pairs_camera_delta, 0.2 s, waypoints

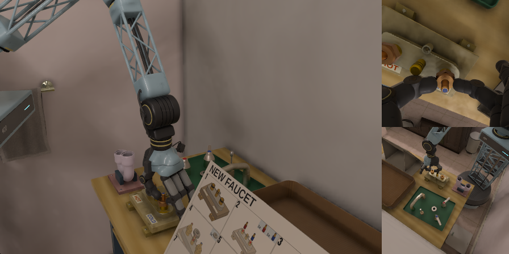R -80 216 1030, 1 93 37, 79 22 -57, 24, tips 0 -25 158, 30 95 176, 0 22 160, -30 100 174. Camera 1453, -1 -93 -36

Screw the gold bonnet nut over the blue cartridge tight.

position x=+0 y=+1 z=+0 rotation rx=+0.0 ry=-1.4 rz=-0.5 grip=+1 thumb thumb_x=+0 thumb_y=-1 thumb_z=+0 index index_x=+0 index_y=+0 index_z=+0 middle middle_x=+0 middle_y=+1 middle_z=+0 ring ring_x=+0 ring_y=+1 ring_z=-1
